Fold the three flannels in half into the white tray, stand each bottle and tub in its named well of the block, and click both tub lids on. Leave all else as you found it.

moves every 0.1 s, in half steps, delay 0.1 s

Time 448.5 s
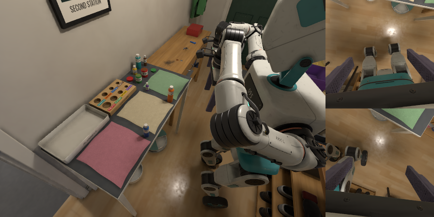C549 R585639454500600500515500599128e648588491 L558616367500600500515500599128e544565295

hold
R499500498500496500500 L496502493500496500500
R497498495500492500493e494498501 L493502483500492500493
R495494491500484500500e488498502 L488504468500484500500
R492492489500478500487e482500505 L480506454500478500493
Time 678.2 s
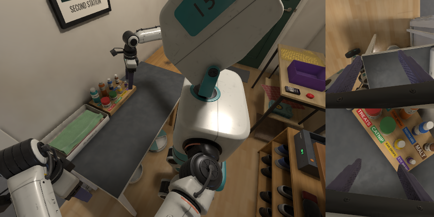C549 R460646428485599495469500595094e535585471 L437640279500600501411500545094e482593222

R565488530499500498506 L500500500500500500506
R566490532
R565490535500500500507 L500500500500500500507
R565490537 L500500500
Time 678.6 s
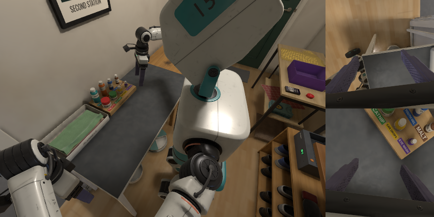C549 R473644434485599495469500595100e547588474 L437640279500600501411500545100e482593222

R564490539500500500506 L500500500498500501506
R563492542
R564494544499500498507 L500500500500500500507
R564494546
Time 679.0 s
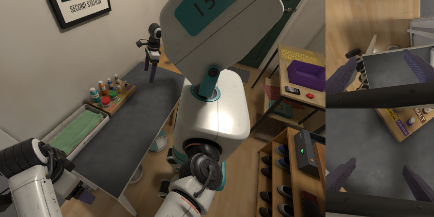C549 R487641442484599495469500595113e563595476 L437640279500600500411500545113e482593222

R562494546500500500506 L500500500500500500506
R558498546
R551500544
R540500537
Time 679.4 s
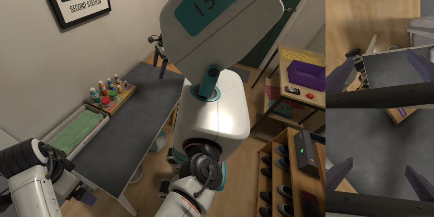C549 R502640453483598494469500595126e581605474 L437640279500600500411500545126e482593222

R528498526500500500500e520524491
R515500512
R503500503
hold
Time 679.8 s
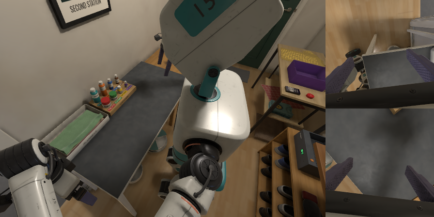C549 R507640458483598494469500595126e585609472 L437640279500600500411500545126e482593222

hold
hold
hold
hold
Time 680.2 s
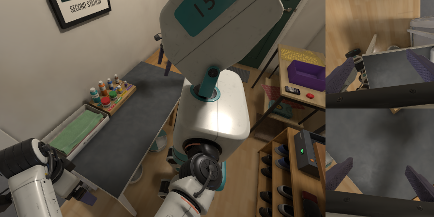C549 R507640458483598495469500595126e584608473 L437640279500600500411500545126e482593222

hold
hold
hold
hold
